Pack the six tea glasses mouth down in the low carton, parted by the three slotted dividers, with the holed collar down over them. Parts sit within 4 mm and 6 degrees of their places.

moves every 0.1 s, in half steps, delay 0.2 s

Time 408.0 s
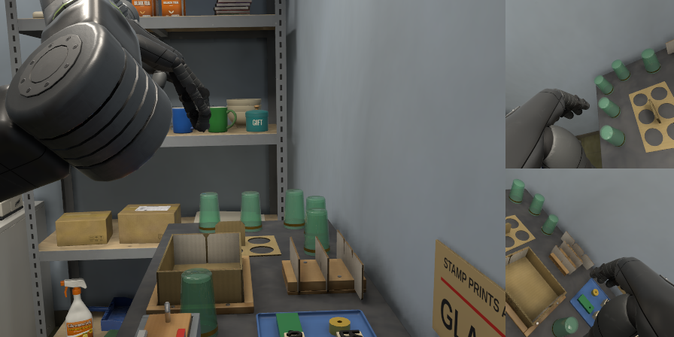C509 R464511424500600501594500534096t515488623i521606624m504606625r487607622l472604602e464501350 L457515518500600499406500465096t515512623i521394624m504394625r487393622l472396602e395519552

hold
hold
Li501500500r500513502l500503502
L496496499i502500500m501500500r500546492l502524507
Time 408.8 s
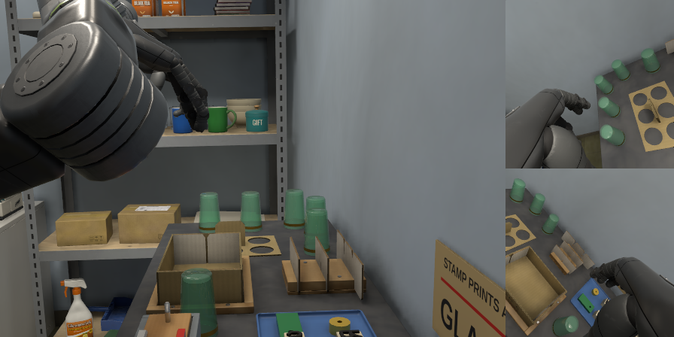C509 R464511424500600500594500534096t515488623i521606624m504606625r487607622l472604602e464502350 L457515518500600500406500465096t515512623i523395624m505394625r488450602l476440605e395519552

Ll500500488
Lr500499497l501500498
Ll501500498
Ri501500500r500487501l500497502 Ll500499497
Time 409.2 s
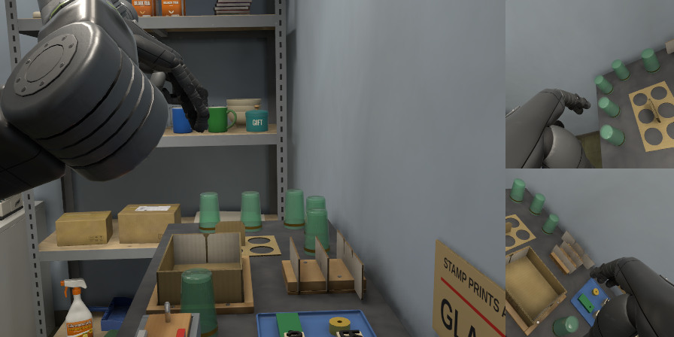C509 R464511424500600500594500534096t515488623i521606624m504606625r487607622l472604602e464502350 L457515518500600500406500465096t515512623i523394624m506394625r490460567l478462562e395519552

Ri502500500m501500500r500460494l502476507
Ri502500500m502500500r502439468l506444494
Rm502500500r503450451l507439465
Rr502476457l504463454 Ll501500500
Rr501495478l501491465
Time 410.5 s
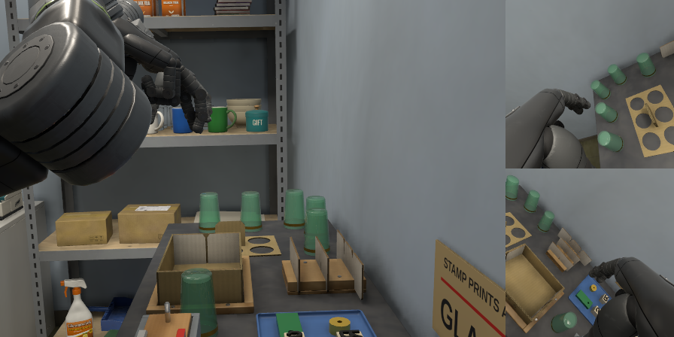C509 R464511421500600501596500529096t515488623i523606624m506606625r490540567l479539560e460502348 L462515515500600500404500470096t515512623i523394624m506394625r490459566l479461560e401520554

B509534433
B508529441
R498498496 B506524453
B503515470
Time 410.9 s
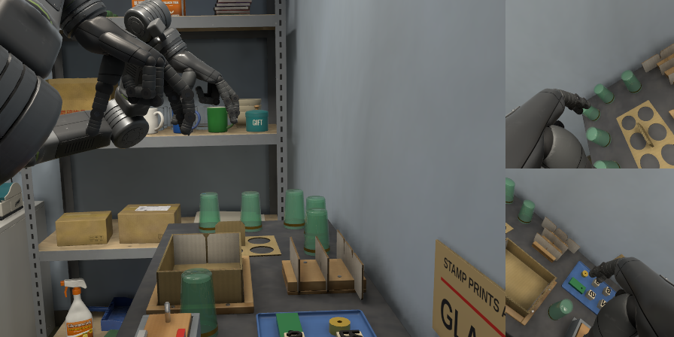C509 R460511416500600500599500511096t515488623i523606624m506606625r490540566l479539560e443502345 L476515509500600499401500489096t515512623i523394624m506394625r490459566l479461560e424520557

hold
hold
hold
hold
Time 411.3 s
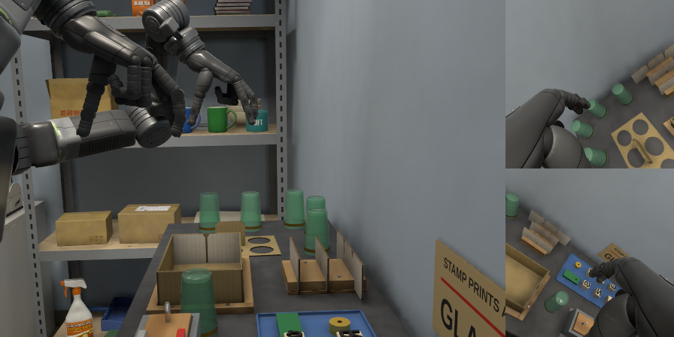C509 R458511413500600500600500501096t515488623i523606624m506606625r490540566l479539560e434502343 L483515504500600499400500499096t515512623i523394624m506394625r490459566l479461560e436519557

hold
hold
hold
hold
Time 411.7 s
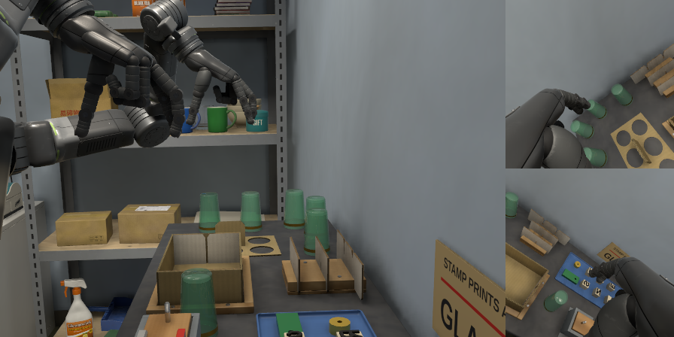C509 R458511412500600500600500501096t515488623i523606624m506606625r490540566l479539560e434502343 L482515503500600500400500498096t515512623i523394624m506394625r490459566l479461560e435519557

L498496498i501502501
L498486498t500494501i501509501m500506500e498486500
L500474496t500489501i500514501m500512500e494466500
L505474490500500498500t500489501i500512500m500512500e496468498
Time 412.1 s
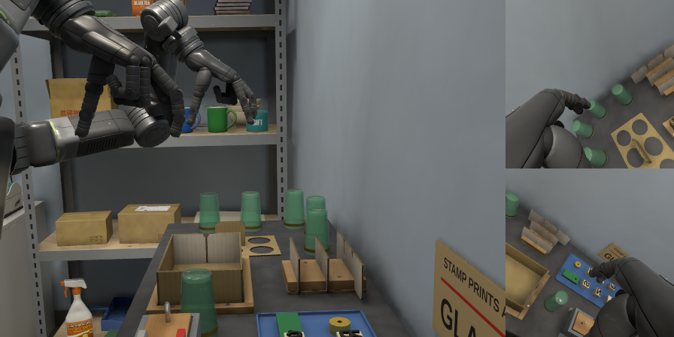C509 R458511413500600500600500501096t515488623i523606624m506606625r490540566l479539560e434502344 L483515504500600500400500498096t515512623i524396625m506394625r490459566l479461560e435519557

L513486481t500488500i500510500m500512500e502476492
L522506471500500496500t500487500i500511500m500512500e505486490
L530522466t500488500i500511500m500512500e504492494
L536534464500500496500t500487500i500511500m500512500e504488492
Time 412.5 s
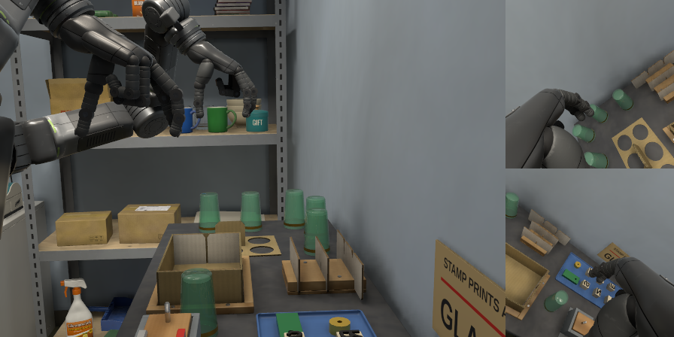C509 R458511413500600500600500501096t515488623i523606624m506606625r490540566l479539560e434501344 L485511501500600500400500498072t515497624i524412626m506409625r490459566l479461560e435514556

L540538464500500494500t500489500i500512500m500512500e502488494
L542542466500500494500t500490500i500512500m500512500e507498490
L542544468500500494500t500491500m500512500e517516483
L542546468500500494500t500491500i500506500m500505500e523522477
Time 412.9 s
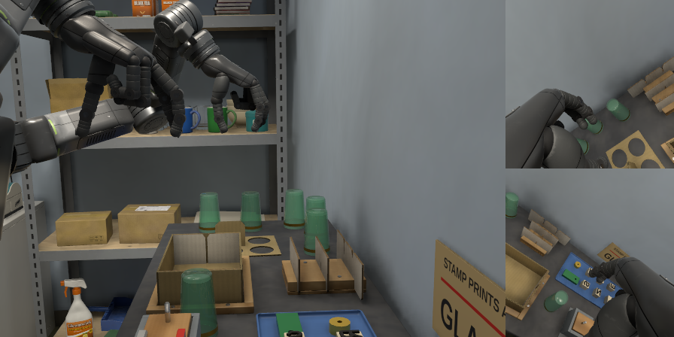C509 R458511413500600500600500501096t515488623i523606624m506606625r490540566l479539560e434501344 L493519493504600500400504498041t515482624i524427626m506425625r490459566l479461560e435511554

L544544467500500494500t500497500i500504500m500505500
L544542467500500494500t500496500
L542542470500500494500t500498499i500503499m500502499
L544544469t501488497i499506498m500505498r500500498l500500498
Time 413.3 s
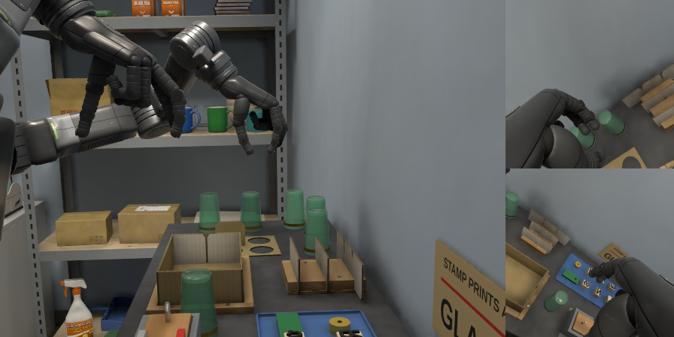C509 R458511412500600500600500501096t515488623i523606624m506606625r490540566l479539560e434502344 L503529487507600500400507498025t515474624i524435626m506434626r490459566l479461560e439514550

L546542469500500494500t500499500i500501500m500501500r500501500l500499500e522532469
L546542471t500494499i500502500m500503500r500500499l500500499
L544544471500500494500t499504502i500496501m500498501r500500501l500500501
L547542473502500494500
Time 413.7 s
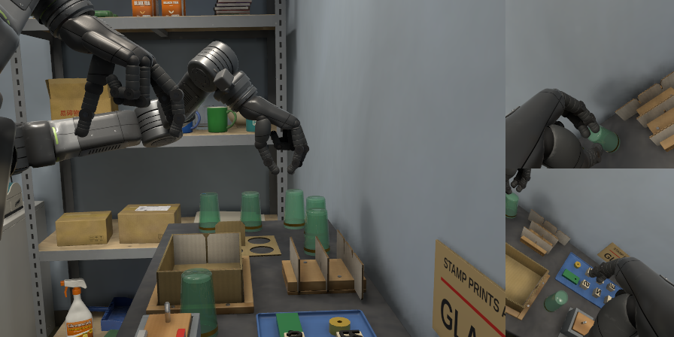C509 R458511412500600500600500501096t515488623i523606624m506606625r490540566l479539560e434502344 L513538480510599500401510498015t515468623i523439625m506437625r490460565l479461559e444519544

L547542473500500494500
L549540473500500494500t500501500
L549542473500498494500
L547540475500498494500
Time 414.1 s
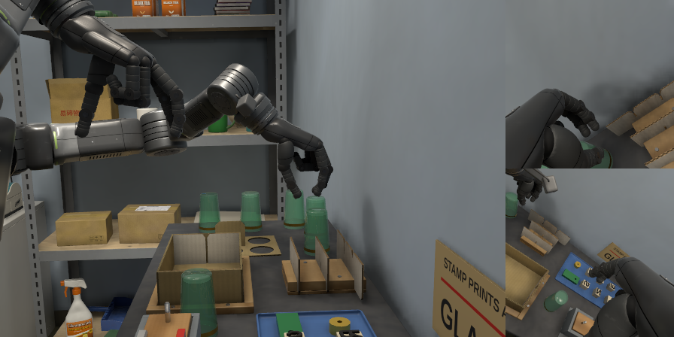C509 R458511412500600500600500501096t515488623i523606624m506606625r490540566l479539560e434502344 L523547474513599500401513498020t515471625i523436625m506436625r490460566l478461560e448524537

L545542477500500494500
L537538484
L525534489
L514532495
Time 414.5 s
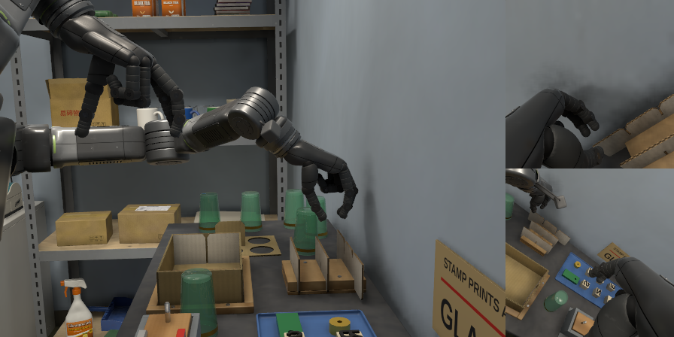C509 R458511412500600500600500501096t515488623i523606624m506606625r490540566l479539560e434502344 L533556469516599500401516498020t515471624i523435625m506436625r490460566l478461560e451529530

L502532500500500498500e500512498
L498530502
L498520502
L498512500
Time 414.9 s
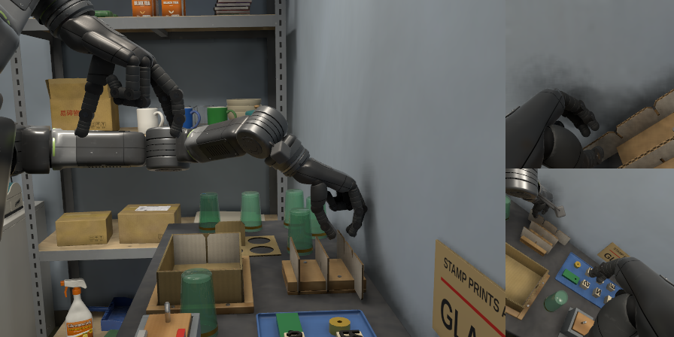C509 R458511412500600500600500501096t515488623i523606624m506606625r490540566l479539560e434501344 L536564468517599501401517498020t515471624i523435625m506436625r490460566l478461560e451532527

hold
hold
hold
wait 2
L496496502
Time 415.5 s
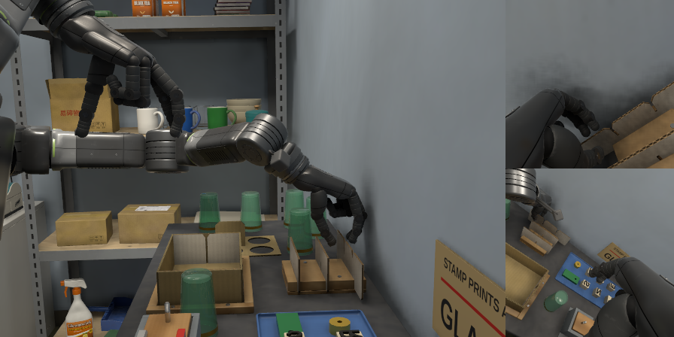C509 R458511412500600500600500501096t515488623i523606624m506606625r490540566l479539560e434501343 L536566468517598500402517498020t515471624i523435625m506436625r490460566l478461560e451534527

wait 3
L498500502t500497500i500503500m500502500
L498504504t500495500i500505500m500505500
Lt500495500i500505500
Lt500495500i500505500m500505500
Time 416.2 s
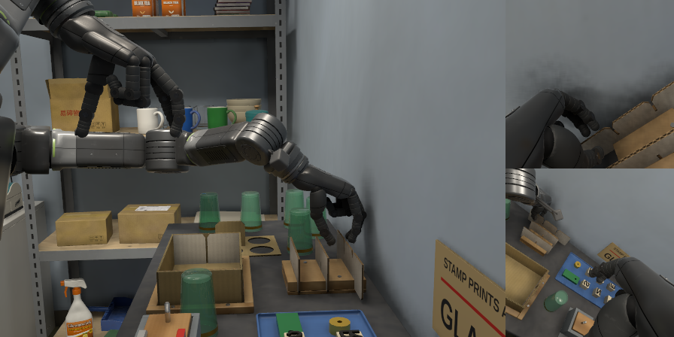C509 R458511412500600500600500501096t515488623i523606624m506606625r490540566l479539560e434501344 L536566468517598500402517498019t515470624i523436625m506436625r490460566l478461560e451534527

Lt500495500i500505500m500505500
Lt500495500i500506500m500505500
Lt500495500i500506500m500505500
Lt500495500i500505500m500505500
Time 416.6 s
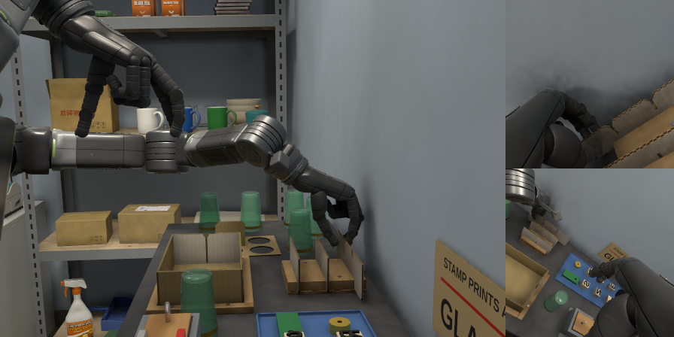C509 R458511412500600500600500501096t515488623i523606624m506606625r490540566l479539560e434501344 L536567469517598500402517498006t515464625i523442626m506443625r490460566l478461560e451534528

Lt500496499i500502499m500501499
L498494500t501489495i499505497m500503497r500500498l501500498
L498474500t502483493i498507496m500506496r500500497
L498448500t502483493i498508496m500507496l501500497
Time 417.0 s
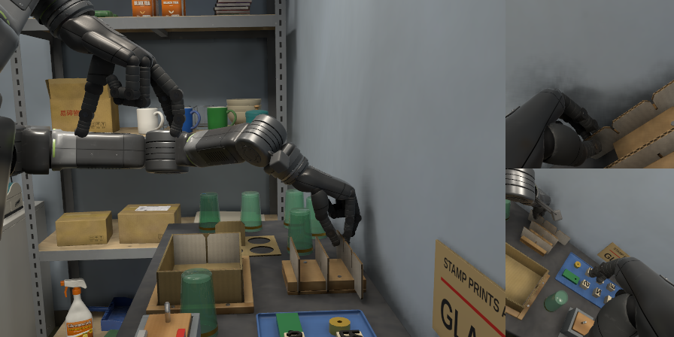C509 R458511412500600500600500501096t515488623i523606624m506606625r490540566l479539560e434501344 L536566469517598500402517498000t515462625i524447626m506446626r490460566l478461560e451534528

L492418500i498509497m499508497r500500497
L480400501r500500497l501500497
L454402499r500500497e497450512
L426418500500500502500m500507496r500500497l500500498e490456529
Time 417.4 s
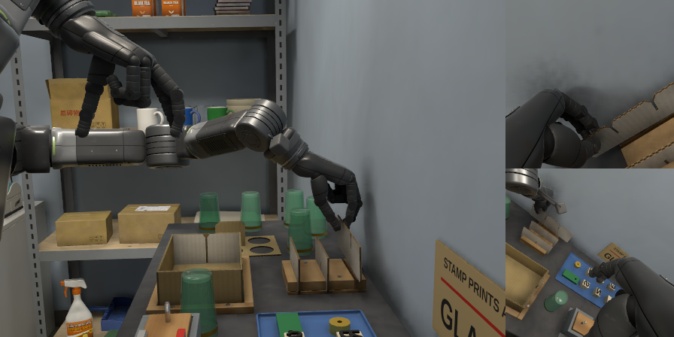C509 R458511412500600500600500501096t515488623i523606624m506606625r490540566l479539560e434501344 L535557469517598500402517498000t515459624i524447625m506446625r490460563l479461557e451530527

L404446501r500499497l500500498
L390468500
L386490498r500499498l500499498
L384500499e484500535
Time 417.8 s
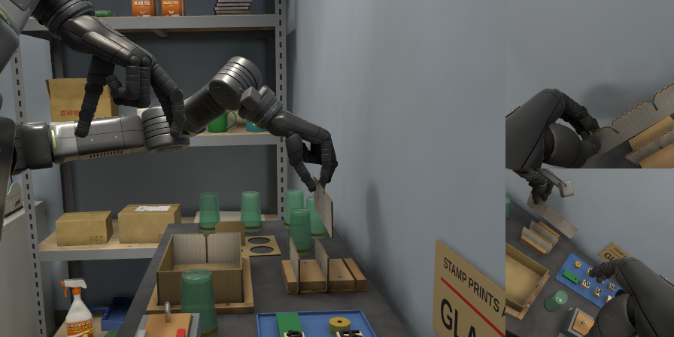C509 R458511412500600500600500501096t515488623i523606624m506606625r490540566l479539560e434501344 L522541468517599500401517498000t515460624i524447626m506447625r490460559l479461554e449522532

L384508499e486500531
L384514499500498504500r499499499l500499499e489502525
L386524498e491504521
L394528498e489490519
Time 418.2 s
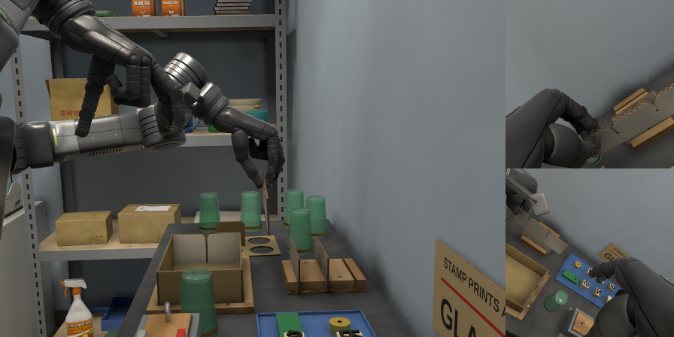C509 R458511412500600500600500501096t515488623i523606624m506606625r490540566l479539560e434501343 L499540468517598500402517498000t515460624i524447626m506447625r490459557l479460552e446521540

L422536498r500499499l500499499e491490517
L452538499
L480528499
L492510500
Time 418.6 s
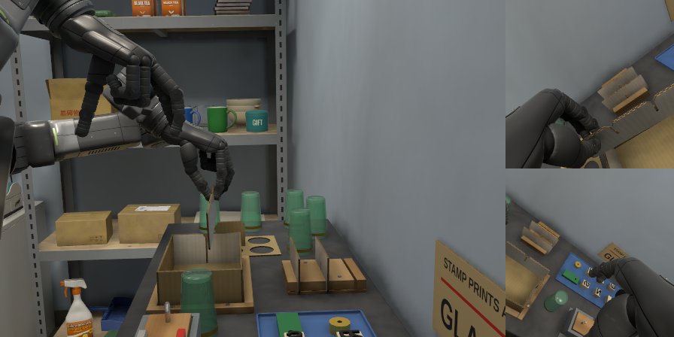C509 R458511412500600500600500501096t515488623i523606624m506606625r490540566l479539560e434501343 L479546468517599501401517497000t515460624i524447626m506447625r490458556l478459551e444520544

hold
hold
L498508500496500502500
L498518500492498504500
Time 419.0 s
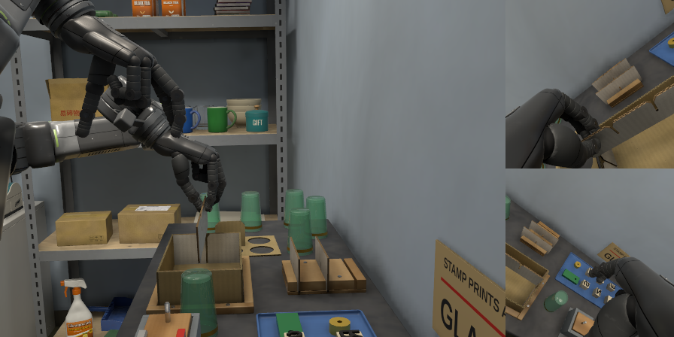C509 R458511412500600500600500501096t515488623i523606624m506606625r490540566l479539560e434502344 L476549468516599501401516497000t515460624i524447626m506447625r490458556l478458551e444522544

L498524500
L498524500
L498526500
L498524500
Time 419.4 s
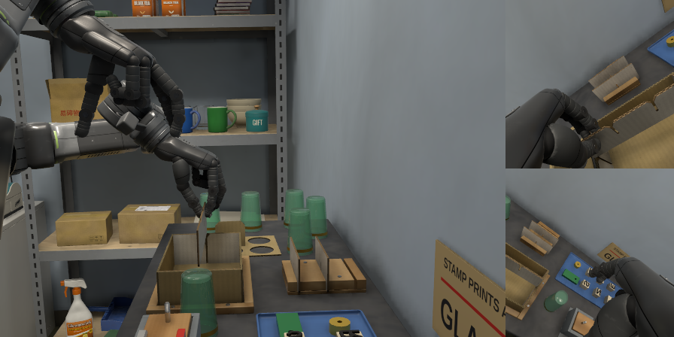C509 R458511412500600500600500501096t515488623i523606624m506606625r490540566l479539560e434502344 L476553467513599497401513496000t515460624i524447626m506447625r490458556l478458551e444524545

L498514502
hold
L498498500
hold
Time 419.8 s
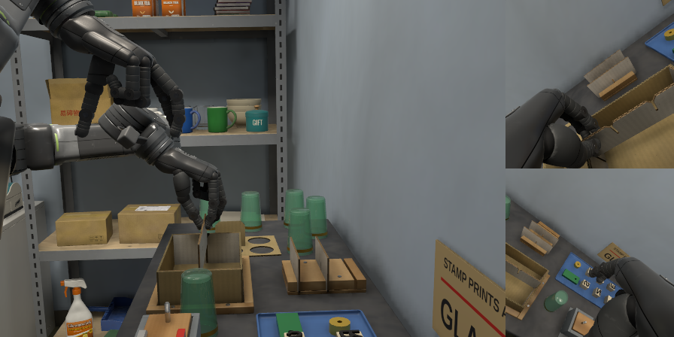C509 R458511412500600500600500501096t515488623i523606624m506606625r490540566l479539560e434502344 L476558467513599497401513496000t515460624i524447626m506447625r490458556l478458551e443527546

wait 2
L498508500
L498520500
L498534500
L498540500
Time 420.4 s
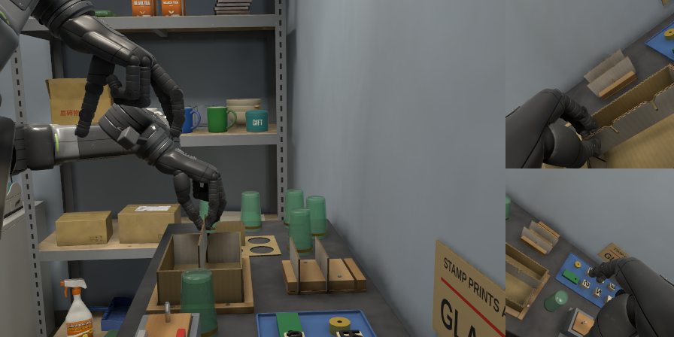C509 R458511412500600500600500501096t515488623i523606624m506606625r490540566l479539560e434501344 L476558467514599497401513496000t515460624i524447626m506447625r490458556l478458551e443528546

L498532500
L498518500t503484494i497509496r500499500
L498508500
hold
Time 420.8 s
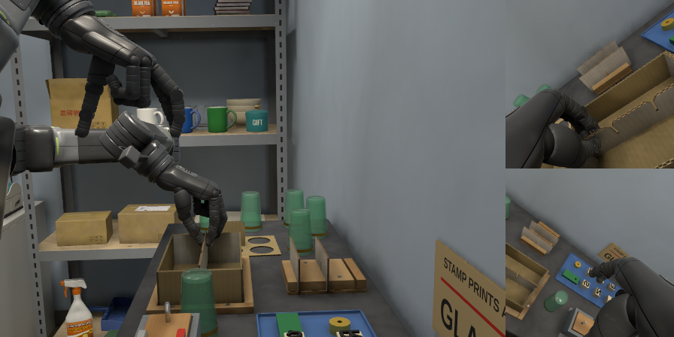C509 R458511412500600500600500501096t515488623i523606624m506606625r490540566l479539560e434502344 L476566467513599497401513496000t515460624i524447626m506447625r490458556l478458551e443532546

L498498502
hold
Lt502488496i499507498m500505498
Lt501496499i500502499m500502499
L498496500t500501500i500499500m500499500
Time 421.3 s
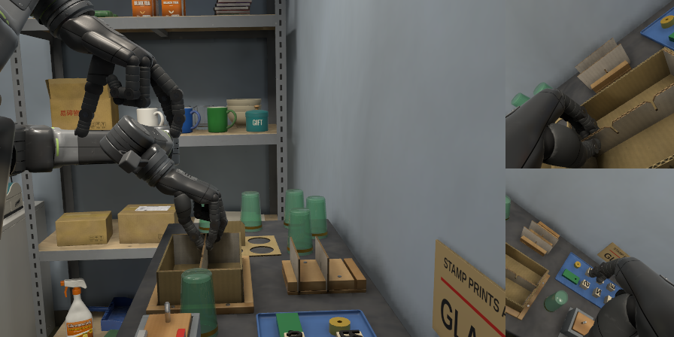C509 R458511412500600500600500501096t515488623i523606624m506606625r490540566l479539560e434501344 L476567467514599497401513496000t515460624i523447626m507446625r490457556l478458551e443533546

Lt500501500
Lt500502500i499498500m500498500
Lt500502500i500498500m500498500
L498494500t500505500i500494500m500494500r500501501l500501501
L498474500t500507500i501493500m500493500r500500503e502480500
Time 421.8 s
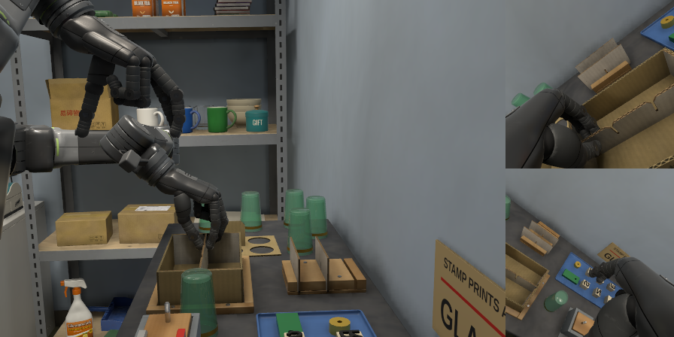C509 R458511412500600500600500501096t515488623i523606624m506606625r490540566l479539560e434502344 L476567467513599497401513496003t515463624i523445626m506444625r490457556l478458551e443533546

L502452500i501494500r500502506l501502505
L514434497r500501503l501501504
L530432494500500502500r500503504l501501506
L560450491r500502504
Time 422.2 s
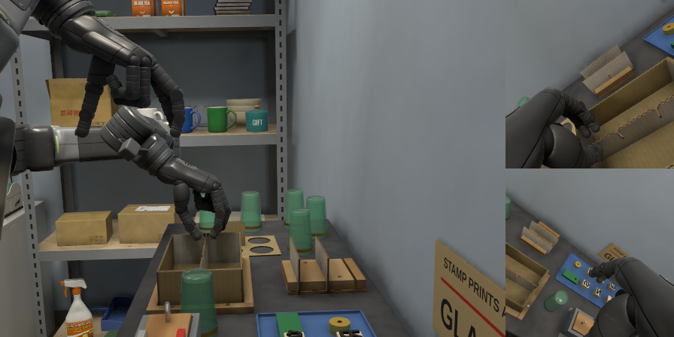C509 R458511412500600500600500501096t515488623i523606624m506606625r490540566l479539560e434502344 L476560467514599497401513496016t515469624i523438625m507438625r490458560l478460554e443530546

L585470487502502502500l500501504
L599486484502502502500l500500502e516488467
L603492482502500502500r500499501e518490461
L601498482502500502500r500499501e518496459
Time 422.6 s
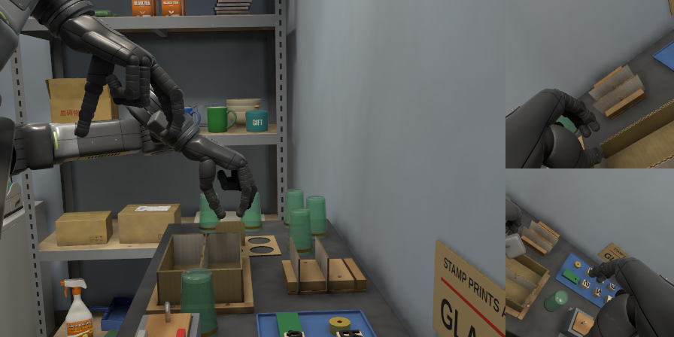C509 R458511412500600500600500501096t515488623i523606624m506606625r490540566l479539560e434502344 L490552465512599498401511497018t515470624i524437626m507437625r490461564l478461559e445525542

L601504482e519502451
L599514484502502500500r500500501e519506449
L595524487e519510445
L570542490500500500500e512520459
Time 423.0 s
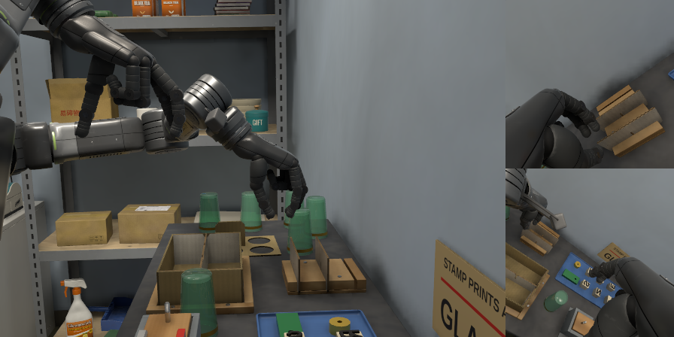C509 R458511412500600500600500501096t515488623i523606624m506606625r490540566l479539560e434501344 L511552461509600500400509497018t515470624i524437626m507437625r490460566l478461560e449523533

L540554494
L514554499
L504544502
L500522502
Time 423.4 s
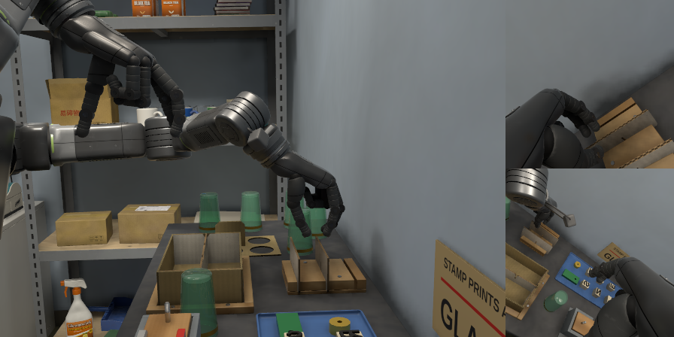C509 R458511412500600500600500501096t515488623i523606624m506606625r490540566l479539560e434501343 L524561459508600500400508498018t515470624i524437626m507437625r490460566l478461560e452526525

hold
L496498500
hold
Lt500497500i500503500m500502500
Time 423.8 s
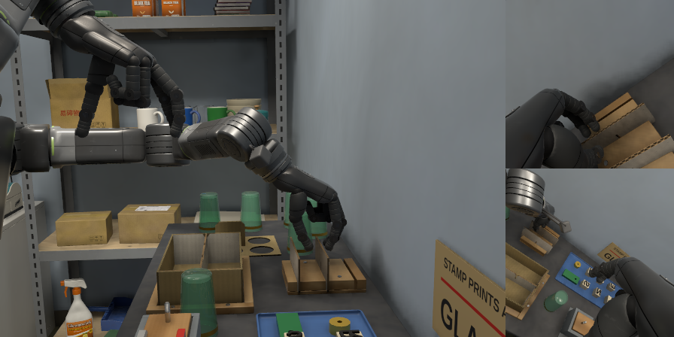C509 R458511412500600500600500501096t515488623i523606624m506606625r490540566l479539560e434501343 L525565459509600500400509498018t515470624i524437626m507437625r490460566l478461560e452530525

L500502502t500495500i500506500m500504500
L500506502502500500500t500495500m500504500
L500506502t500495500i500506500m500505500
Lt500495500i500506500m500505500
